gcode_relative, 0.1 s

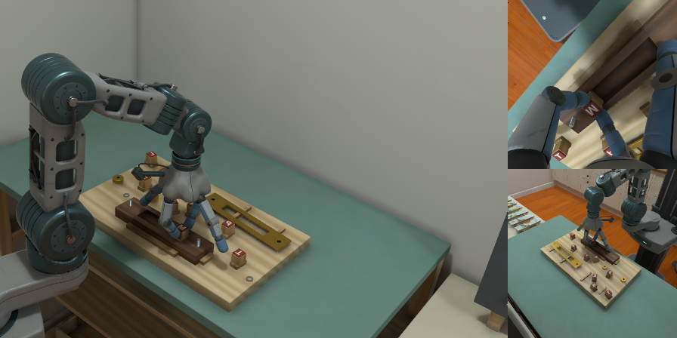R 502 -47 82, -2 -1 -100, 98 18 -2, 20, tips 0 -20 158, 116 0 145, 0 19 158, -116 0 145. Camera -205 -935 956, 61 59 -53, 74 -67 10

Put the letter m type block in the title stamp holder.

G91 G1 X0.0 Y0.0 Z0.0 A0.0 B0.0 C0.0 S25.0
M100 (thumb) 0.0 -3.0 0.0
M100 (middle) 0.0 2.4 0.3
